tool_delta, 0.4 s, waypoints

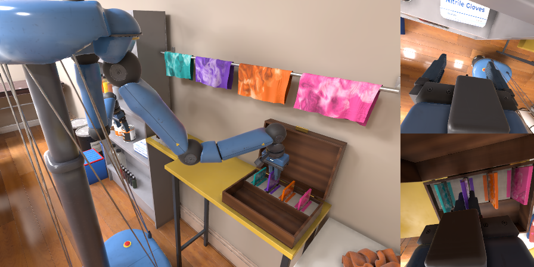R 318 583 794, 19 97 17, 68 0 -73, 12. L -509 640 1390, 17 97 19, 75 0 -66, 94. Base. Camera 693, 0 44 90, 100 -1 0

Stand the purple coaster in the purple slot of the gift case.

R498500510500501500488 L500500500500501501500 B500499500
